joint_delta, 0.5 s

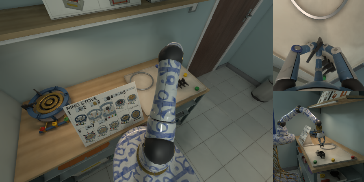R joints 36 53 -15 77 27 49 10, 501 -389 903, 17 4 -98, 30 -95 2, 3, tips 0 -13 146, 4 5 145, -7 5 144. Torso joints 582. Base. Camera 7 117 1600, 55 -28 -79, -46 -89 0

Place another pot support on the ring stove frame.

R411482541502445520441506t500518490i480485483m518488486 B500500500
